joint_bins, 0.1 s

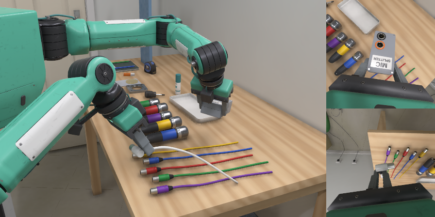R joints 70 14 -67 110 -122 89 21, 541 94 168, 33 38 -87, -88 46 -13, 12. L joints 89 57 -90 102 -108 114 134, 564 424 147, -10 48 -87, 100 5 -8, 64. Torso joints 578. Camera 893 -409 535, -48 78 -40, 85 52 0

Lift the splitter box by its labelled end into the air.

136 127 129 132 133 132 121 1 142 122 119 125 150 124 137 125 128
